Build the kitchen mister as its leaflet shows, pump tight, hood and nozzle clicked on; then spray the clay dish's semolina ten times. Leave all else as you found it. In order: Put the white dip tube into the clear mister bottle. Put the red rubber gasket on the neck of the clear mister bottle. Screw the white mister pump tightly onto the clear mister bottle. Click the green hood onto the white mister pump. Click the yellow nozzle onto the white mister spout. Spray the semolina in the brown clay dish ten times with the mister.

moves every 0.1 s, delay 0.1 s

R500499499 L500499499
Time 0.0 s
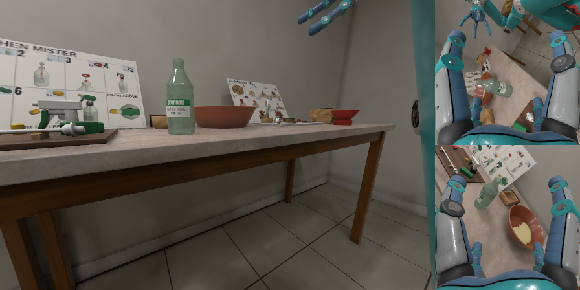C512 R542448326412525540543511589126t500427623i572500623m500572623r428500623e615500319 L439464281597518519516516403126t500573623i573500623m500427623r427500623e384509224 E463511

R501497499 L501497499
R501494499e499496501 L501493499e501495500
R501489499e497492502 L501488499e502490500
R501485498e497488501 L501485499e503486499
R501482498e498485500 L501482499e504483498
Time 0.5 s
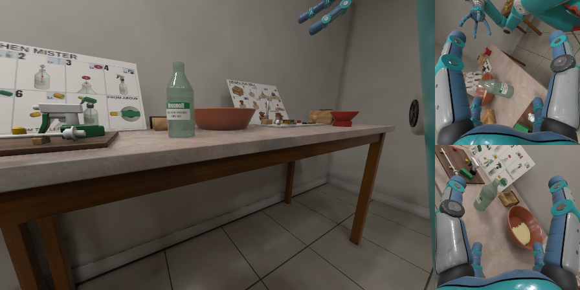C512 R542448326412525540543511589126t500427623i572500623m500572623r428500623e614500320 L439463281597518519516516403126t500573623i573500623m500427623r427500623e385508224 E463511

R501478499e499481499 L501478499e504479498
R501475499501500500500e500478499 L501475499501500500500e503476498
R501472499e500474500 L500472499e503473500
R500471499e500474500 L500471499e503473500
R500473499e500476499 L501473499e503474499
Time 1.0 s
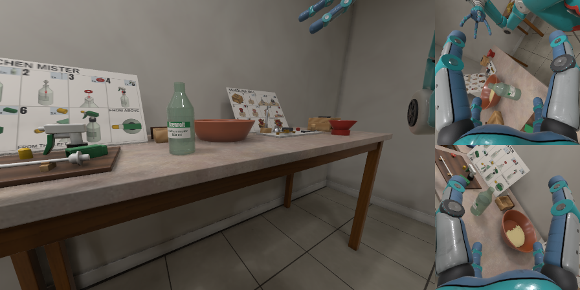C512 R542447326412525540543511590126t500427623i572500623m500572623r428500623e614499320 L439462281597518519516517403126t500573623i573500623m500427623r427500623e386507224 E463511

R501476499e500479499 L501477499e503476498
R501477500e500480499 L500478499e503477498
R500477500e500480498 L500477500e503477499
R500477499e500479498 L500476500e503476499
R501476499e500479499 L501476499e502476498
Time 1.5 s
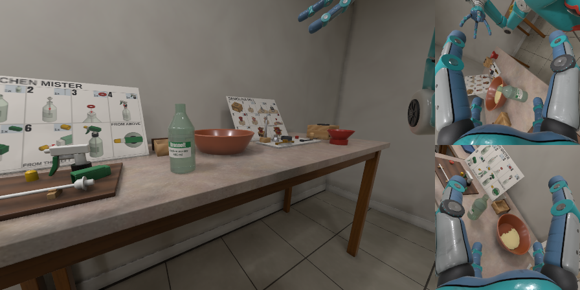C512 R542447326412525540543511590126t500427623i572500623m500572623r428500623e614501320 L439462281597518519516517403126t500573623i573500623m500427623r427500623e388508223 E463511

R501477499e500480499 L501478499e502477498
R500477499e500480499 L500477499e502477499
R500478500e500480498 L500477500e502477499
R500477500e500479499 L500477500e502477499
R500478499e500480499 L500478499e502478499
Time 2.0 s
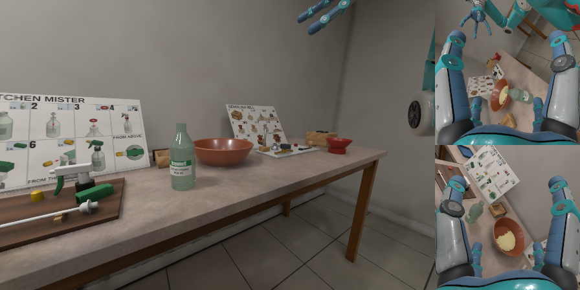C512 R542448326412525540543511590126t500427623i572500623m500572623r428500623e614501319 L439463281597518519516517403126t500573623i573500623m500427623r427500623e389506222 E463511

R500477499e500479499 L500477499e502478499
R501478499e500480499 L500478499e502478499
R501477500e500480499 L501478500e502478499
R500477500e500479499 L501477500e502477499
R500477499e500479499 L500476499e502477499
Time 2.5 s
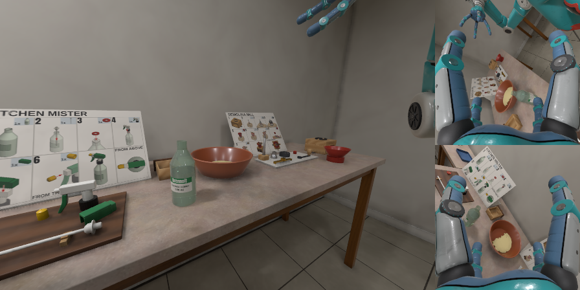C512 R542448326412525540543511590126t500427623i572500623m500572623r428500623e614502319 L439464282597518519516517403126t500573623i573500623m500427623r427500623e390508222 E463511

R501476499e500478499 L500476499e501477499
R501477499e500479499 L500477500e501477499
R500477500e500479499 L501477500e501477499
R500477500e500478500 L501477499499500500500e502477500
R500477499e499479500 L500478499e501479500
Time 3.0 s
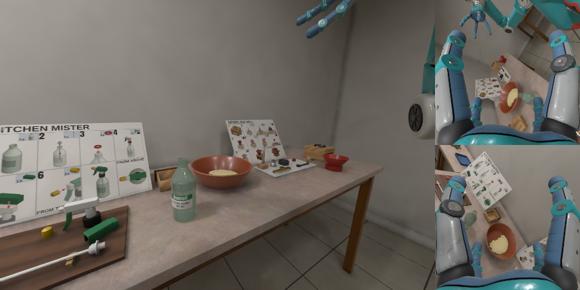C512 R541449327412525540543511590126t500427623i572500623m500572623r428500623e614502319 L439464282597518518516516403126t500573623i573500623m500427623r427500623e391506222 E463511

R500478499e499480500 L500479500e501480499
R500478500e500480500 L500478500e501479499
R501479500499500500500e499481500 L501479499e501480499
R501482499e499484499 L501482499e501482498
R500486499e498489499 L500486499e501485498
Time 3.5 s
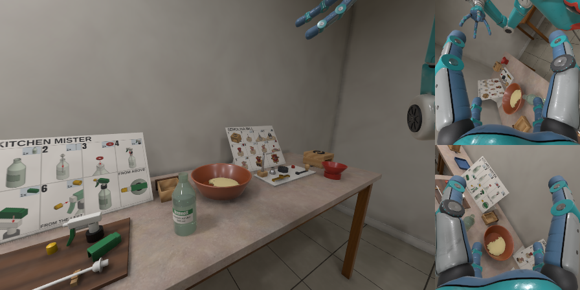C512 R541450327412525539543512589126t500427623i572500623m500572623r428500623e613503319 L438465282597518518516516403126t500573623i573500623m500427623r427500623e391507221 E463511

R500490499 L500490500e501491499
hold
R501497500
hold
hold
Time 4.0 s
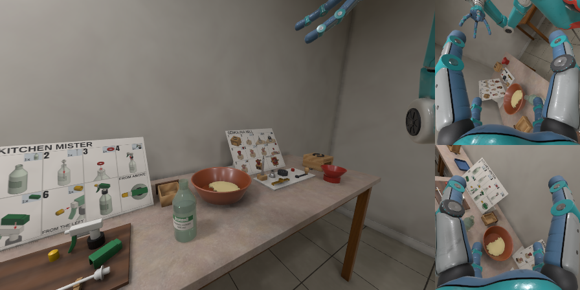C512 R541451327412525540543511589126t500427623i572500623m500572623r428500623e613504319 L438466282597518518516516403126t500573623i573500623m500427623r427500623e391507221 E463511

hold
L500497499 E504503
E524515
E554534
E583553
E597562
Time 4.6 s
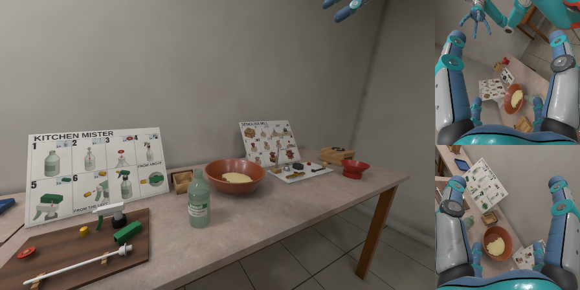C518 R559448318420525555559511580126t500427623i572500623m500572623r428500623e627501297 L449463292598518501498516401126t500573623i573500623m500427623r427500623e392504241 E473518

E590558
E562540
hold
hold
hold
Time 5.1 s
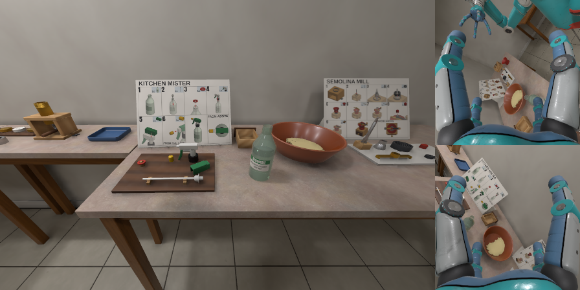C530 R585443295441525577581511558126t500427623i572500623m500572623r428500623e643496254 L473458306594518470467516407126t500573623i573500623m500427623r427500623e402499274 E491530

hold
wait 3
B502500495
B507500484
B512500469
R501499500 L501499500 B516499455
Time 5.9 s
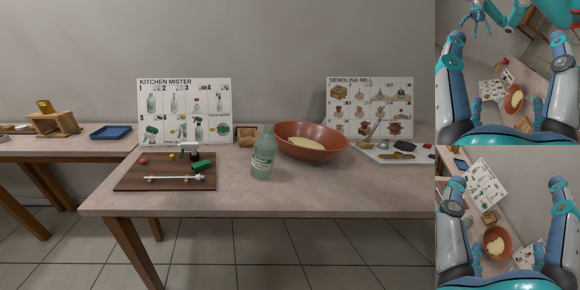C530 R585442295442525578581511557126t500427623i572500623m500572623r428500623e644496252 L473458306593518469466516407126t500573623i573500623m500427623r427500623e404499278 E492530

L502499500 B521497445
B525496438
B528494436
R501499500 B530493438
L500498500 B531491442
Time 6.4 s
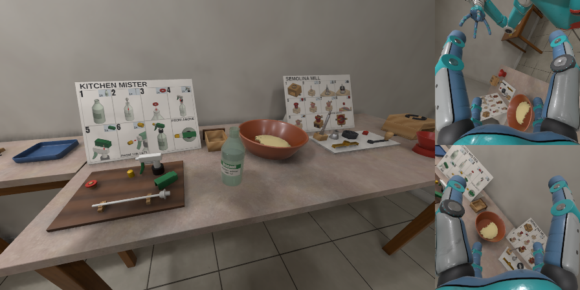C530 R585443295442525578581511557126t500427623i572500623m500572623r428500623e644496251 L474458306593518469466516407126t500573623i573500623m500427623r427500623e404499280 E492530

B530489447
B528487450
R500498499 B526486457
L500498498 B523484467
B519482478
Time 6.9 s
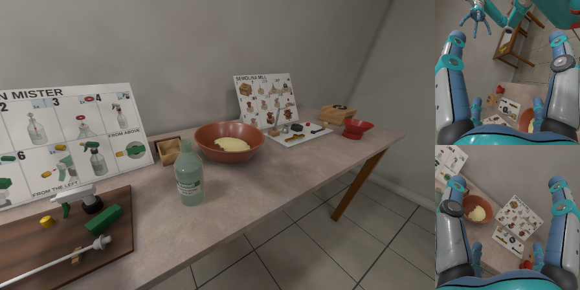C530 R585443295442525578581511557126t500427623i572500623m500572623r428500623e644496252 L474458306593518469466516407126t500573623i573500623m500427623r427500623e404499278 E492530

B514481490
R500498498 B510480504
hold
L499498498
hold
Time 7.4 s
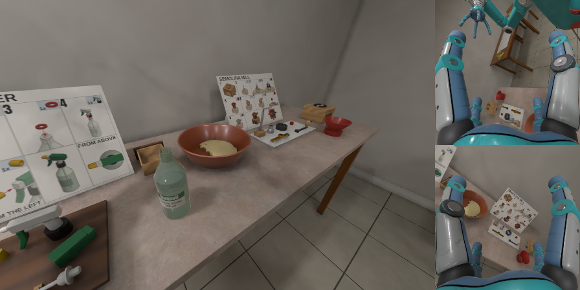C531 R585442295442525577581511557126t500427623i572500623m500572623r428500623e644496253 L474458306593518469466516407126t500573623i573500623m500427623r427500623e403499275 E492530

hold
hold
hold
hold
hold
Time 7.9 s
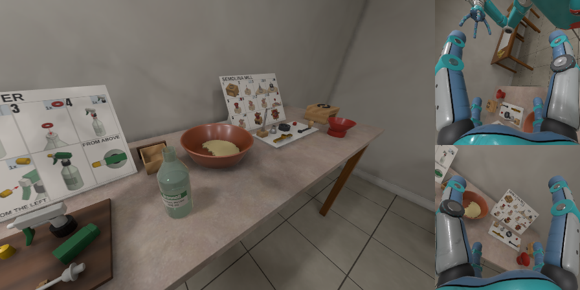C530 R585443295442525578581511557126t500427623i572500623m500572623r428500623e644496253 L473458306593518469466516407126t500573623i573500623m500427623r427500623e403499275 E492530

R500498499
hold
R500499499 B500500500 E507500
L500499499 E529501
E561502
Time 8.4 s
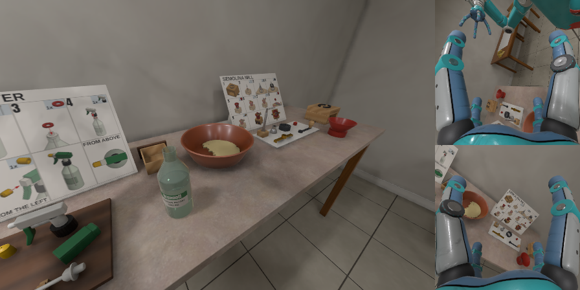C531 R586443294443525578582512556126t500427623i572500623m500572623r428500623e644496250 L475458306593518468465516408126t500573623i573500623m500427623r427500623e404499276 E493530

E591503
E606503
E602503
E577502
hold
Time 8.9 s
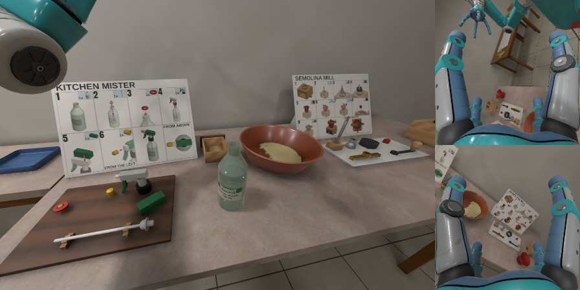C531 R608442248485525596599511512126t500427623i572500623m500572623r428500623e640496183 L514458310568518429427516434126t500573623i573500623m500427623r427500623e437499316 E520531

hold
hold
hold
hold
hold
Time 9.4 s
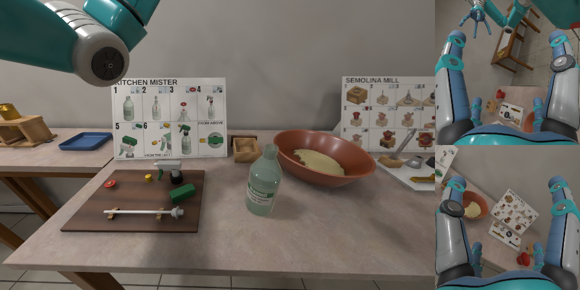C531 R610442236495525597599511502126t500427623i572500623m500572623r428500623e635496169 L523458308560518422420516442126t500573623i573500623m500427623r427500623e447499322 E526531

hold
R499504508500500504500
R497511519499500509500
R496521532499500515500
R494528541498499520500
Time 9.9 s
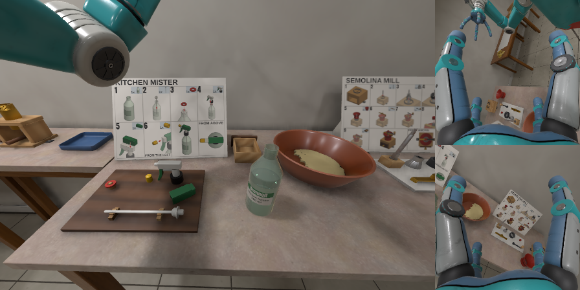C531 R609446242493525596598520502126t500427623i572500623m500572623r428500623e634499171 L523458308560518422420516442126t500573623i573500623m500427623r427500623e447499322 E526531

R491535546498499524500
R489538548497500525500
R485541546497500526500
R482543543496499526500e483536522
R480545540496499526500
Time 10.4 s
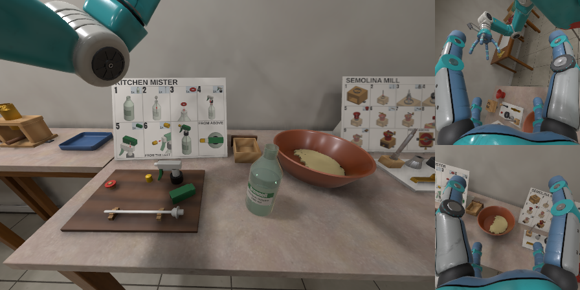C531 R603467267481524595579561501126t500427623i572500623m500572623r428500623e628515180 L523458308560518422420516442126t500573623i573500623m500427623r427500623e447499322 E526531

R477546537496499525500
R474548532495499525500
R472550527494499525500
R469550522494499525500
R466551519493499524500
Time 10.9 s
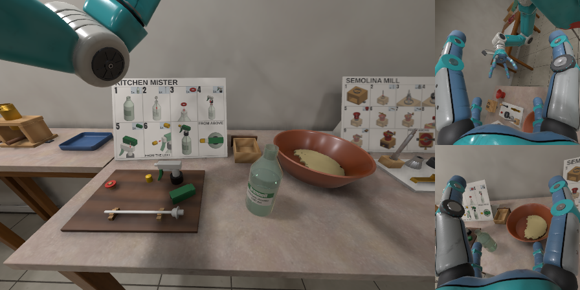C531 R589494285468520592542591495126t500427623i572500623m500572623r428500623e610537186 L523458308560518422420516442126t500573623i573500623m500427623r427500623e447499322 E526531

R465551514493499524500
R463551510493498524500
R462550506492498524500e451525488
R461549503492498524500e452520486
R460549500492497524500e455514484
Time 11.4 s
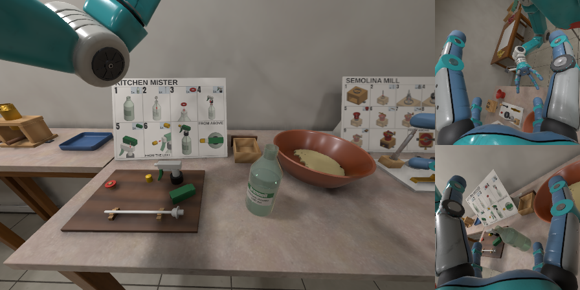C531 R572520292458516589503599484126t500427623i572500623m500572623r428500623e589549183 L523458308560518422420516442126t500573623i573500623m500427623r427500623e447499322 E526531

R459549498491497524500e460510484
R460550499491497524500e464507488
R461550502491497523500
R465548507491496522500
R471544510491496520500
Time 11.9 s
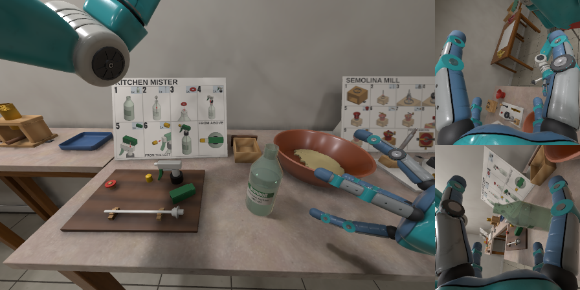C531 R547550293447507584458584466126t500427623i572500623m500572623r428500623e566555177 L523458308560518422420516442126t500573623i573500623m500427623r427500623e447499322 E526531

R480533511493497515500
R487522509496498509500
R494510505498499504500
R498502501499500501500
hold
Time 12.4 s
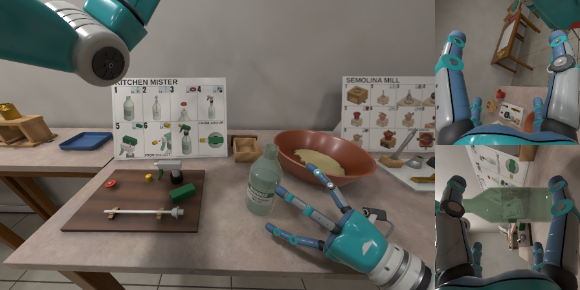C531 R539564297442503582444571457126t500427623i572500623m500572623r428500623e562555182 L523458308560518422420516442126t500573623i573500623m500427623r427500623e447499322 E526531

hold
hold
hold
hold
R500497499
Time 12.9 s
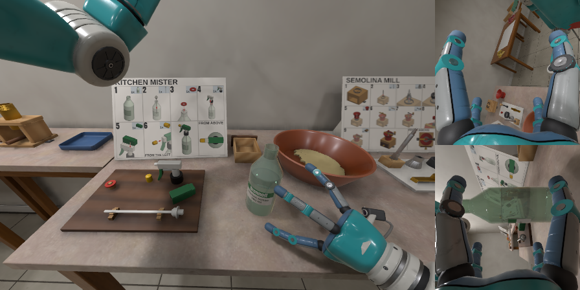C531 R539564297442504582444571457126t500427623i572500623m500572623r428500623e561555182 L523458308560518422420516442126t500573623i573500623m500427623r427500623e447499322 E526531

hold
hold
hold
R492506508t500504501i495500502m500495502r505500502
R484514517t500516504i476500505m500476505r524500505
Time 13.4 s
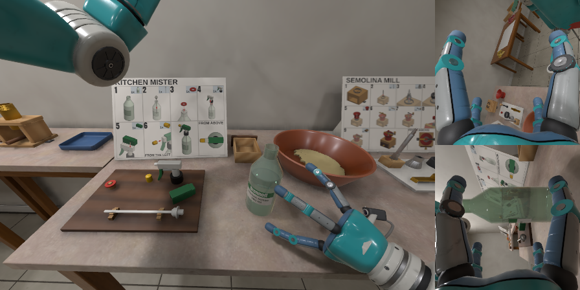C531 R539564297442504582444571457126t500427623i572500623m500572623r428500623e561555183 L523458308560518422420516442126t500573623i573500623m500427623r427500623e447499322 E526531

R478511526t500505502i492500503m500492503r508500503
R476504531t500517503i473500503m500473503r527500503e486497532
R479500528t500498499i502500499m500502499r498500499
R484499521t500510501i485500501m500485501r515500501
R491499510t500488496i515500495m500517495r483500495
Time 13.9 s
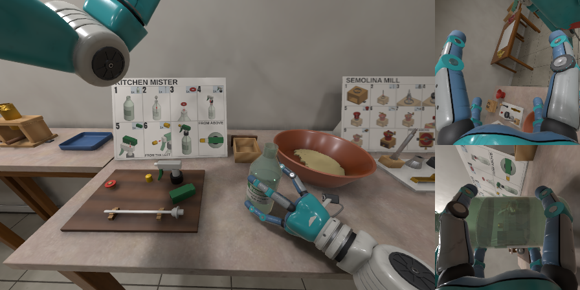C531 R528568311442503582444571457102t500440627i557500627m500555627r445500627e555554197 L523458308560518422420516442126t500573623i573500623m500427623r427500623e447499322 E526531

R497499503i516500494m500518494r482500494
Rt500487496i519500493m500521493r478500493
Rt500495498i508500497m500509497r491500497
Rt500499500i501500500m500501500r499500500
Rm500497501r504500501
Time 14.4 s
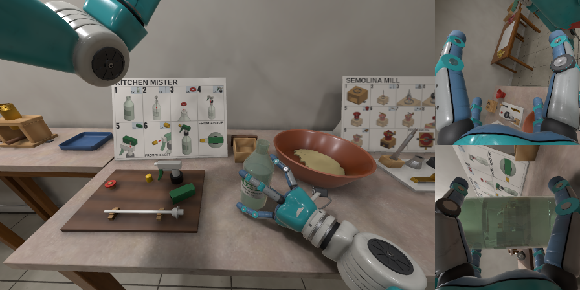C531 R527569313442504582444571457126t500429623i573500622m500573622r426500622e555554198 L523458308560518422420516442126t500573623i573500623m500427623r427500623e447499322 E526531

Ri497500501 Lt500496500i498500499m500502499r502500499
Lt500494500i490500503m500510503r510500503
Lt500494500i479500505m500521505r521500505
Lt500493500i479500504m500521504r521500504
Li479500503m500521503r521500503
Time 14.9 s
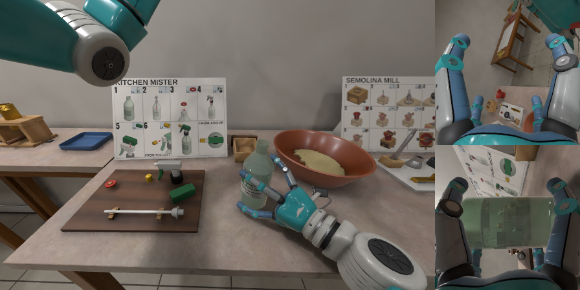C531 R527569313442504582444571457126t500430623i569500623m500570623r431500623e555554198 L523458308560518422420516442114t500567623i561500626m500439626r439500626e447499322 E526531

Lt500497500i479500501m500521501r521500501
Li479500499m500521499r521500499
Li479500498m500521498r521500498
Li482500497m500521496r518500497
Li487500496m500520495r513500496
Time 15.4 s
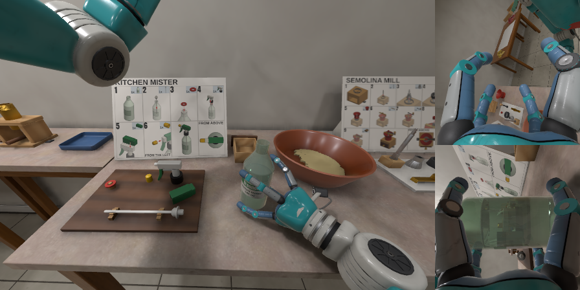C531 R527569313442504582444571457126t500430623i569500623m500570623r431500623e555554198 L523458308560518422420516442080t500563623i531500627m500469627r469500627e447499322 E526531

Lm500519493
Li496500498m500518492r504500498
Lm500518490
Lm500517489
Lm500516488
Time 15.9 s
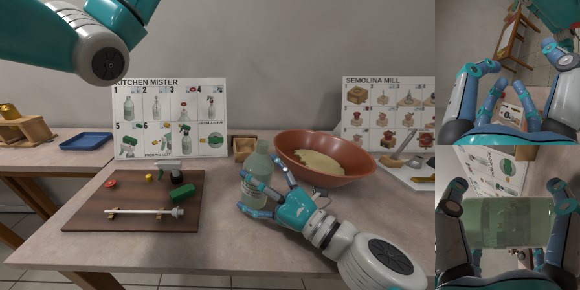C531 R527569313442504582444571457126t500430623i569500623m500570623r431500623e555554198 L523458308560518422420516442053t500563623i521500623m500496616r479500623e447499322 E526531

L500497499m500513489
L499496498m500508492
hold
hold
hold
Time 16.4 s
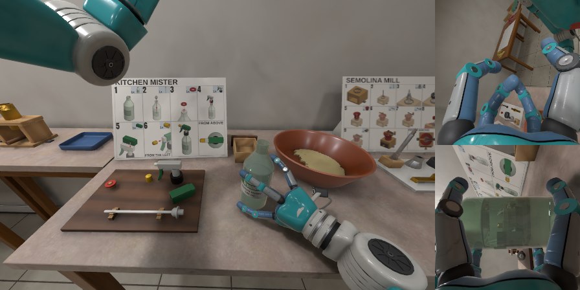C531 R527569313442504582444571457126t500430623i569500623m500570623r431500623e555554198 L523457308560518422420516442038t500563623i520500623m500511604r480500623e447499322 E526531

Rt500504500i494500500m500494500r506500500
hold
Rt500504500
Rt500503500i495500500m500495500r505500500
Rt500503500i495500500m500495500r505500500
Rt500503500i495500500m500495500r505500500
Rt500503500i495500500m500495500r505500500
Rt500504500i494500500m500495500r505500500
Ri494500500m500495500r505500500
Rt500504499i499500500m500495500r505500500
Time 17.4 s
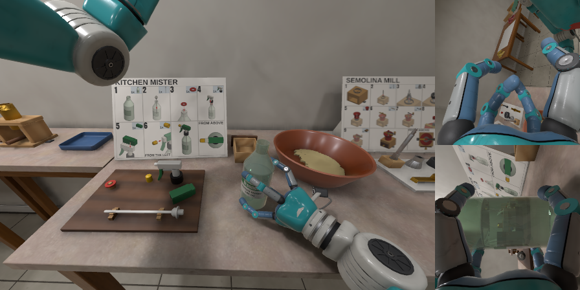C531 R527569313442504582444571457104t500440624i557500623m500557623r443500623e555554198 L523457308560518422420516442038t500563623i520500623m500511604r480500623e447499322 E526531

Rt500504499m500499500r501500500
Rt500504499
Rt500500501i497500500m500498500r502500500
Rt500514501i475500499m500475499r525500499
Rt500530497i455500491m500455490r545500490
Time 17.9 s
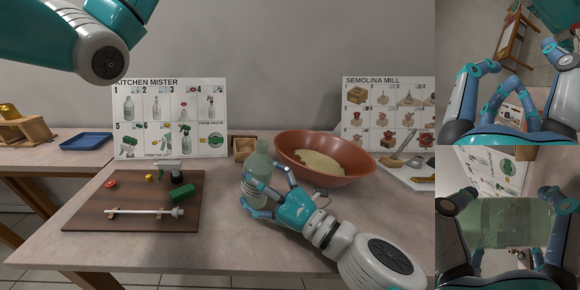C531 R527569313442504582444571457100t500443623i557500623m500556623r444500623e555554198 L523457308560518422420516442038t500563623i520500623m500511604r480500623e447499322 E526531

Rt500541491i442500481m500443480r557500480
Rm500445480 L498503499502501501500
L495512498506502504500
L491525497511503508500
L486538496516505511500
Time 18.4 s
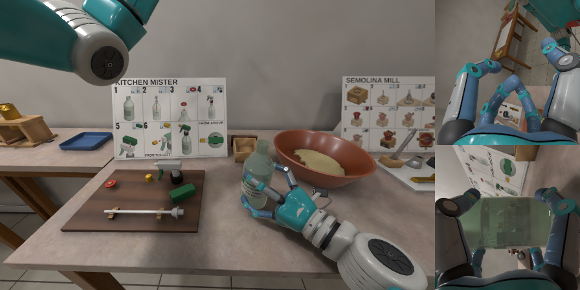C531 R527569313442504582444571457092t500446623i554500623m500552623r448500623e555554198 L521462307558525422418516444038t500563623i520500623m500511604r480500623e445499323 E526531

L483547495519506514500
L481551494521508515500
R501494499 L481553494522509516500e479491504
R502487498 L482554494521510517500e475483506
R509482495500497500500 L481554494520510518500e480483505
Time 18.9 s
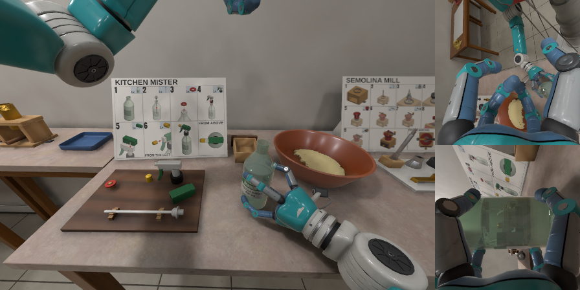C531 R527568313442504582444571457092t500446623i554500623m500552623r448500623e556554197 L512490305536565433408511462038t500563623i520500623m500511604r480500623e435496324 E526531

R520483489500492500500 L481554493520511518500e487486503
R528491487500491500500 L482554493519511518500e492485503
R525504488501492501500 L483554494518512518500e499487503
R517512492501495501500 L483555494517512519500e507488503
R508511496 L483555494516512520500e514487503
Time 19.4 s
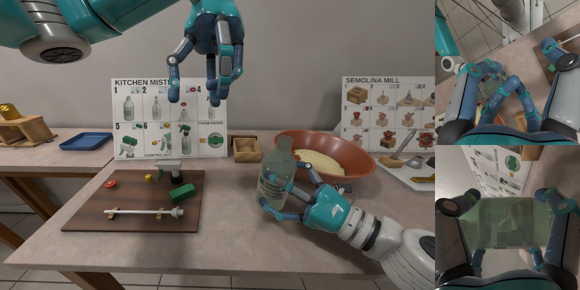C531 R538566307433504574449570450092t500446623i554500623m500552623r448500623e566554197 L501521303497590457402488483038t500563623i520500623m500511604r480500623e432489326 E526531

R502506498500499500500 L484556493515512520500e521491502
L486557493515512520500e530496500
L488556494514512520500e538497498
L490553496512511520500e542505494
L492545496510509517500e540509491
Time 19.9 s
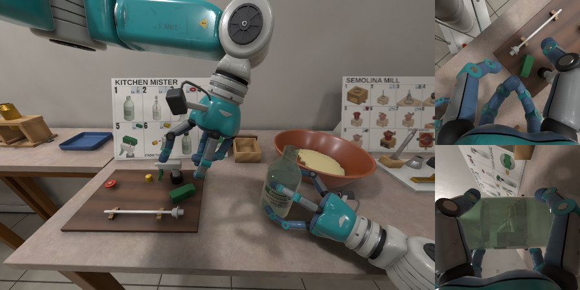C531 R539569307432503573450571450092t500446623i554500623m500552623r448500623e566554197 L492552301456589487411455497038t500563623i520500623m500511604r480500623e449487325 E526531

L495533497507507513500e532508491
L498519499504504508500
L500507499502502503500
hold
hold
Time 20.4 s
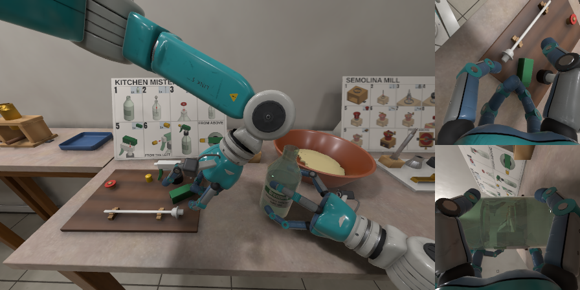C531 R539569307432503573450571450092t500446623i554500623m500552623r448500623e566554197 L490565300441581500419441500038t500563623i520500623m500511604r480500623e459490322 E526531

hold
L495508499
L489519498500501500500
L484526498
L483526499500501500500
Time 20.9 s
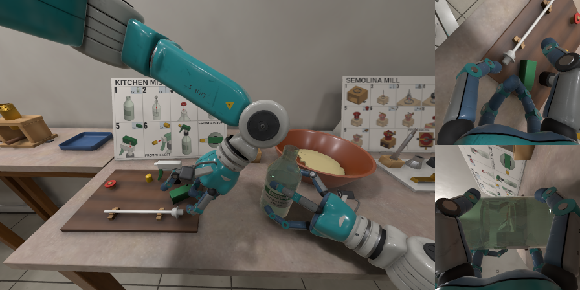C531 R539569307432503573450571450092t500446623i554500623m500552623r448500623e566554197 L487571300441581501419441501038t500563623i520500623m500511604r480500623e457494321 E526531

L486521499500501500500
L490513499
hold
L498500500
hold
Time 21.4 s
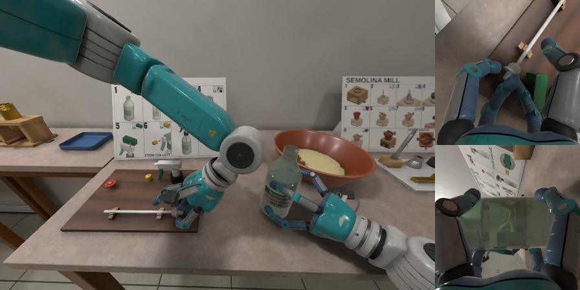C531 R539569307432503573450571450092t500446623i554500623m500552623r448500623e566554197 L482579300441581501419441502038t500563623i520500623m500511604r480500623e454498321 E526531

hold
Li491500500m500496507r509500500
hold
Li491500500m500496506r509500500
Li493500500r507500500
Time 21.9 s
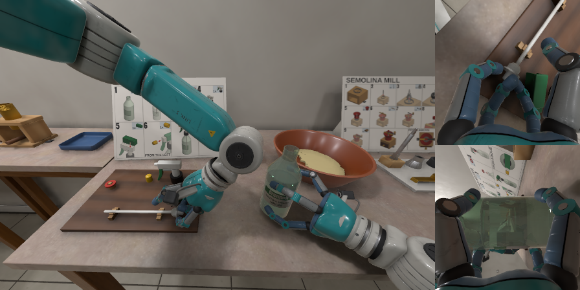C531 R539569307432503573450571450092t500446623i554500623m500552623r448500623e566554197 L482579300441581501419441502041t500563623i514500624m500508609r486500624e454498321 E526531

Li495500500m500497503
Li492500498r505500499
Li490500497m500499502r507500498
Li488500495m500499501r509500496
Li488500493m500499500r512500494
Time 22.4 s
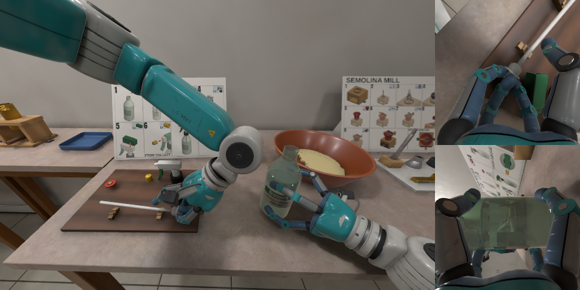C531 R539569307432503573450571450092t500446623i554500623m500552623r448500623e566554197 L482579300441581501419441502042t500563623i510500625m500507611r489500625e454498321 E526531

Lr513500492
Li491500494r514500492
hold
L500496499
L500488499
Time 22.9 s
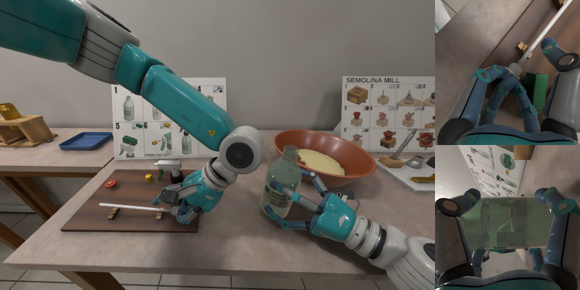C531 R539569307432503573450571450092t500446623i554500623m500552623r448500623e566554197 L482579300441581501419441502042t500563623i510500624m500507610r490500624e454498321 E526531

L500477499
L500463500501500498500
L500450499501500495500
L501441500501500489500
L502438500501499483500
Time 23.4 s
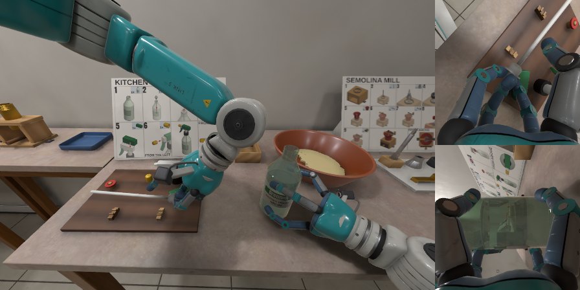C531 R539569307432503573450571450092t500446623i554500623m500552623r448500623e566554197 L482561300446584502416446501042t500563623i510500624m500507610r490500624e448484326 E526531

L505437502501499477500
L509438503501499473500
L515439504502499471500
L520441506502499471500
L525444508501499472500
